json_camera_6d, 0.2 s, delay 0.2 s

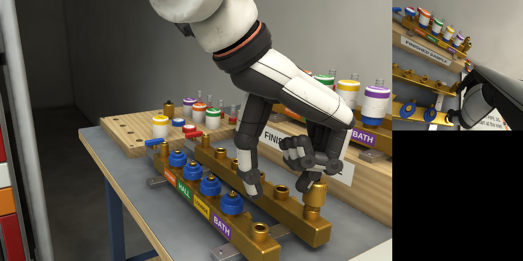R 119 73 472, -2 94 35, 97 -7 25, 32, tips 22 27 176, 21 100 177, 9 62 105, -14 57 94, -31 56 85. Base. Camera 1202, 2 -94 -34
{"arm": {"position": [0.119, 0.073, 0.472], "rotation": [-0.255, -0.343, 0.904, 0.967, -0.073, 0.246], "gripper": 0.032, "thumb": [0.022, 0.027, 0.176], "index": [0.021, 0.100, 0.177], "middle": [0.009, 0.062, 0.105], "ring": [-0.014, 0.057, 0.094], "little": [-0.031, 0.056, 0.085]}, "base": [0.000, 0.000, 0.000]}

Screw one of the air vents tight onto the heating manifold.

{"arm": {"position": [0.143, 0.062, 0.509], "rotation": [-0.259, -0.342, 0.903, 0.966, -0.067, 0.252], "gripper": 0.033, "thumb": [0.022, 0.029, 0.176], "index": [0.021, 0.105, 0.178], "middle": [0.009, 0.062, 0.106], "ring": [-0.014, 0.057, 0.094], "little": [-0.030, 0.056, 0.084]}, "base": [0.000, 0.000, 0.000]}
